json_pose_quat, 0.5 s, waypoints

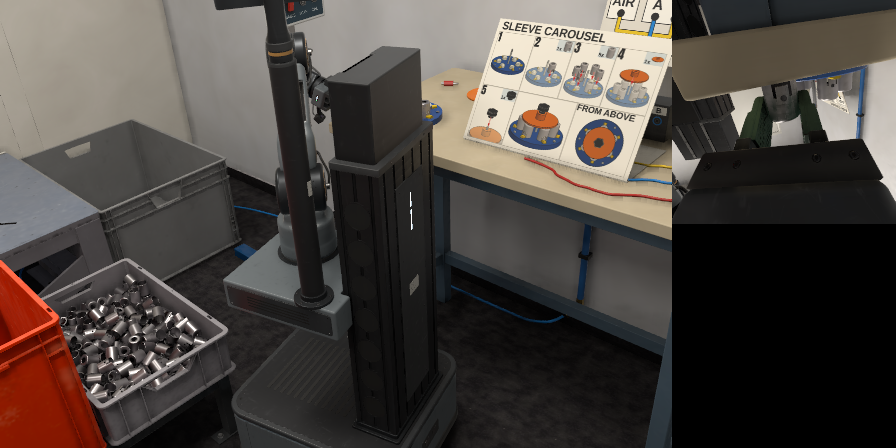R 137 -381 888, -93 -1 -38, 1 -100 0, 33. Base. Camera -794 1132 1543, 49 -72 -50, -85 -51 -9
{"arm": {"position": [0.137, -0.381, 0.888], "rotation": [0.004, 0.829, 0.006, -0.558], "gripper": 0.033}, "base": [0.000, 0.000, 0.000]}

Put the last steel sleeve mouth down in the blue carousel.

{"arm": {"position": [0.136, -0.381, 0.885], "rotation": [-0.001, 0.833, 0.002, -0.553], "gripper": 0.050}}
